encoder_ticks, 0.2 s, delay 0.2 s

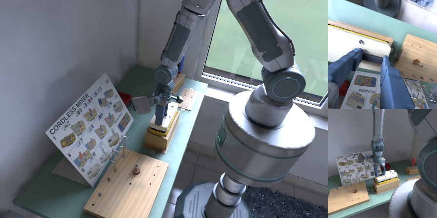R joints -2 38 128 15 14 -5, 446 31 936, 0 6 -100, 13 99 6, 48. Torso joints 319. Base. Camera 351 767 1661, 8 -75 -66, -97 -20 10
2025,2484,3500,2223,2209,1990,48,319,0,0,2048

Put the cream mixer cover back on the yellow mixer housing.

2024,2491,3498,2225,2203,1987,39,320,0,0,2048
